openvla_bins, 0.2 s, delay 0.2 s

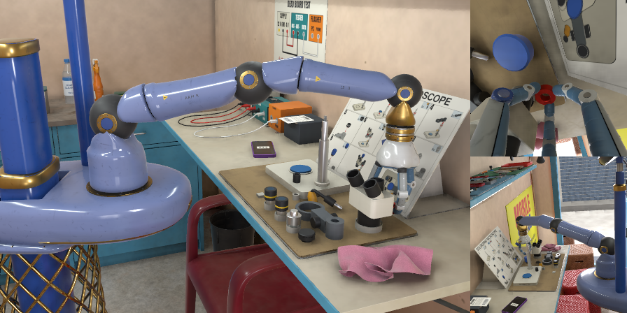R 355 106 1105, -1 97 25, 86 14 -50, 27, tips 0 -24 147, 14 8 145, -21 14 147. Base. Camera 507, -1 -95 -32

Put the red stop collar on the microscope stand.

122 94 135 128 129 129 22 128 131 126 126 127 127 130 126 126 128 128 128
